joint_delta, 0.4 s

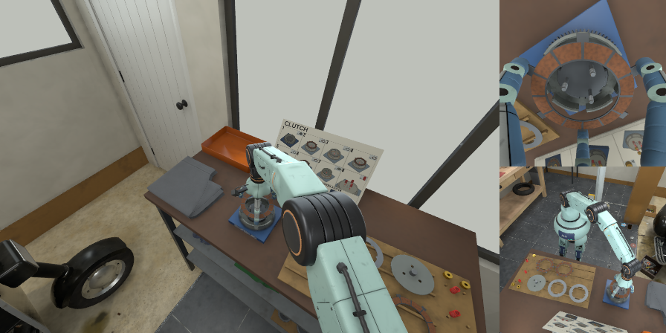R joints -47 65 49 -3 63 18, 458 506 99, 0 0 -100, 86 51 0, 140, tips 0 -79 148, 68 39 148, -67 39 148. Torso joints 321. Base. Camera 36 256 776, 59 40 -70, 56 -83 0

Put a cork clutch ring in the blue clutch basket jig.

R503524497499477501485t500514504i479488505m520489505 B500500500
